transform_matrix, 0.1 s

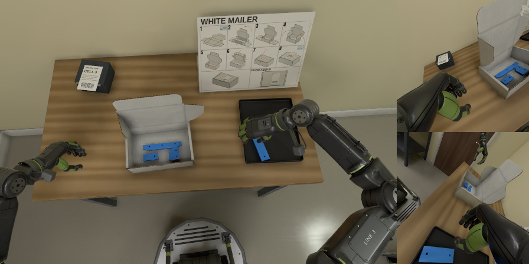R 463 -237 113, 0 0 -100, 13 99 0, 30, tips 15 25 124, 21 69 126, 4 69 125, -13 69 121, -28 71 109. L 460 345 141, -5 -33 -94, -99 17 -1, 26, tips 15 -26 124, 21 -67 125, 4 -67 126, -12 -67 121, -27 -70 109. Base. Camera 208 -12 938, 35 -5 -93, -13 -99 0
right matrix: -0.992 0.127 0.002 0.463 0.127 0.992 0.001 -0.237 -0.002 0.001 -1.000 0.113; gripper: 0.030; thumb: 0.015 0.025 0.124; index: 0.021 0.069 0.126; middle: 0.004 0.069 0.125; ring: -0.013 0.069 0.121; little: -0.028 0.071 0.109
left matrix: -0.162 -0.985 -0.053 0.460 -0.927 0.171 -0.333 0.345 0.337 -0.005 -0.942 0.141; gripper: 0.026; thumb: 0.015 -0.026 0.124; index: 0.021 -0.067 0.125; middle: 0.004 -0.067 0.126; ring: -0.012 -0.067 0.121; little: -0.027 -0.070 0.109
base: 0.000 0.000 0.000

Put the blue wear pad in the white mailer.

right matrix: -0.999 -0.038 0.001 0.461 -0.038 0.999 0.001 -0.267 -0.001 0.001 -1.000 0.110; middle: 0.004 0.069 0.126
left matrix: -0.162 -0.985 -0.053 0.460 -0.927 0.171 -0.333 0.345 0.337 -0.005 -0.941 0.141; index: 0.021 -0.068 0.125; middle: 0.004 -0.068 0.125; ring: -0.013 -0.067 0.121; little: -0.028 -0.070 0.109
